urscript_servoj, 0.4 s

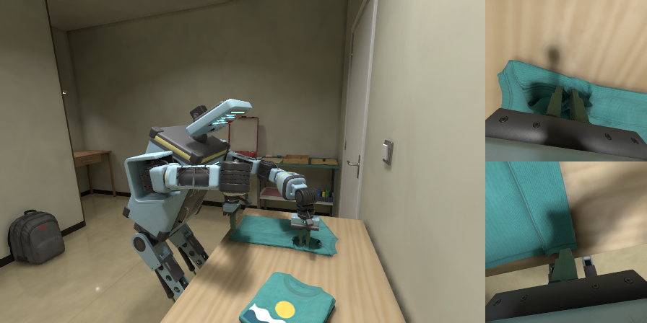R joints 125 13 -111 132 -97 71 -60, 281 -31 843, 0 0 -100, -1 -100 0, 0. L joints 106 -4 -89 48 80 -84 -38, 598 -24 807, 0 0 -100, -100 0 0, 16. Torso joints 391. Base. Camera 630 -933 1346, -31 93 -20, 95 31 -2
servoj([2.1896, 0.2198, -1.9300, 2.3033, -1.7011, 1.2462, -1.0537]) # right
rq_move(255) # right
servoj([1.8541, -0.0660, -1.5482, 0.8408, 1.3992, -1.4595, -0.6594]) # left
rq_move(219) # left
set_torso([0.391])
set_base([0.000, 0.000, 0.0000])

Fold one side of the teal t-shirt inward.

rq_move(254) # right
servoj([1.8567, -0.0607, -1.5465, 0.8494, 1.4000, -1.4631, -0.6564]) # left
rq_move(255) # left
set_base([0.000, 0.000, 0.0001])
